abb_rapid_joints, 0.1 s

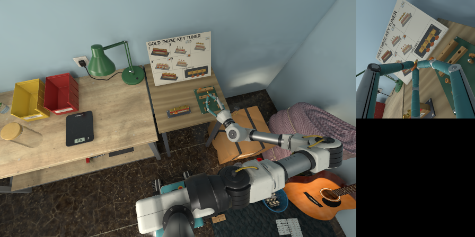R joints 53 88 -104 117 -70 -44 -34, 537 -348 135, 97 15 -17, -17 0 -99, 7, tips 0 -10 199, 9 5 199, -8 5 199. Torso joints 429. Base. Camera 38 -26 1051, 40 -10 -91, -24 -97 -1
MoveAbsJ [53.2,88.2,-104.0,117.3,-70.4,-44.0,-33.9], vmax, fine, tool0;
g_MoveTo 6.5;
Set_thumb [0.0,-9.9,199.4];
Set_index [8.6,4.9,198.6];
Set_middle [-8.0,4.7,198.6];
Set_torso [429.0];
Set_base [0.0,0.0,0.0];

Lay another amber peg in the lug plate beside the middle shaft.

MoveAbsJ [52.4,87.6,-104.4,116.3,-74.2,-46.7,-31.5], vmax, fine, tool0;
g_MoveTo 0.0;
Set_thumb [0.0,-3.8,197.8];
Set_index [7.6,1.8,198.4];
Set_middle [-7.7,0.9,198.6];
Set_base [0.1,0.0,0.0];
